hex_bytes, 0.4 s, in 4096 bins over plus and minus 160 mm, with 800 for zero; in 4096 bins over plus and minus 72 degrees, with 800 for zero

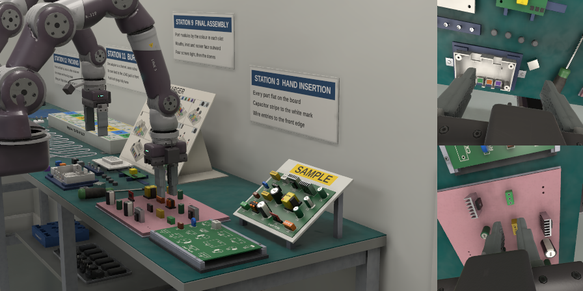R -134 480 1739, 1 100 -1, -86 0 -51, 21. L -374 401 2162, 0 100 0, 51 0 -86, 94. Base. Camera 555, 0 21 98, 100 1 0

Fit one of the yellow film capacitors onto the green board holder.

6AA82995D800800800C737FF7FC801800800800000800800800
